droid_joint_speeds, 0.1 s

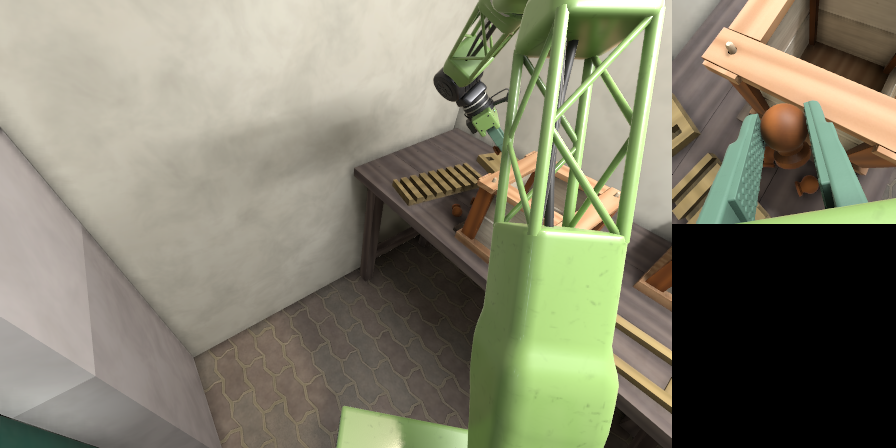R joints -3 36 98 -49 70 126, 829 -128 266, -14 -71 -69, -99 13 7, 32. Torso joints 560. Base. Camera 20 209 723, 69 12 -71, 17 -99 0

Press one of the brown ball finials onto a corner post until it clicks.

[0.03, 0.17, -0.09, -0.52, 0.48, 0.30, 0.82, 0.000, 0.000, 0.000, 0.00]
